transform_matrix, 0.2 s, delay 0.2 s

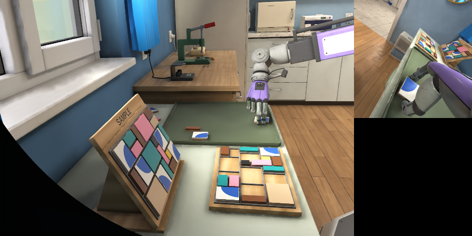R 568 -36 800, 0 0 -100, 22 97 0, 61, tips 15 10 122, 24 85 123, 7 86 123, -8 31 78, -18 32 70. Base. Camera 777 1093 1205, 9 -94 -33, -100 -8 -4
matrix: -0.975 0.223 -0.001 0.568 0.223 0.975 -0.003 -0.036 0.000 -0.004 -1.000 0.800; gripper: 0.061; thumb: 0.015 0.010 0.122; index: 0.024 0.085 0.123; middle: 0.007 0.086 0.123; ring: -0.008 0.031 0.078; little: -0.018 0.032 0.070
base: 0.000 0.000 0.000

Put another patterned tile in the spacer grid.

matrix: -0.974 0.227 -0.001 0.567 0.227 0.974 -0.003 -0.037 0.000 -0.004 -1.000 0.799; gripper: 0.046; thumb: 0.015 0.017 0.122; index: 0.024 0.081 0.123; middle: 0.007 0.080 0.123; ring: -0.008 0.031 0.077; little: -0.018 0.033 0.071
